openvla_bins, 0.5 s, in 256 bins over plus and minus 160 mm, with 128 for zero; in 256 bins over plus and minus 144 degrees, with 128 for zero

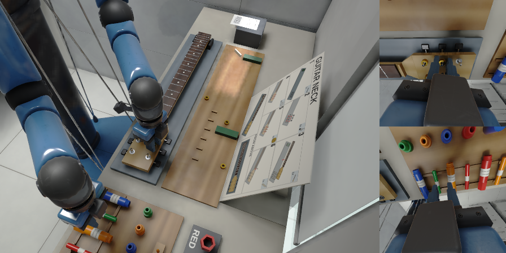R -228 217 643, -3 57 82, -35 76 -55, 23. L -108 52 797, -3 58 82, -52 69 -50, 20. Base. Camera 742, 3 -57 -82

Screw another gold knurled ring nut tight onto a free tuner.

128 128 128 128 128 128 64 128 128 128 128 128 128 0 128 128 128
